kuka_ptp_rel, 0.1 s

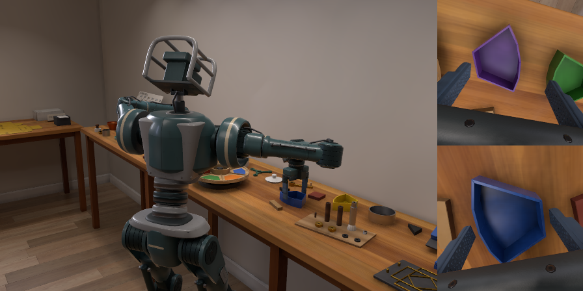R joints 68 79 -80 117 -99 82 -21, 367 -364 900, 0 -1 -100, 86 -51 0, 101. L joints 104 44 -112 81 102 -80 4, 538 282 973, 0 0 -100, 49 87 0, 101. Torso joints 406. Base. Camera -1247 -729 1530, 88 40 -25, 41 -91 0

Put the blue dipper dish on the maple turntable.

R: GRIP(60.5)
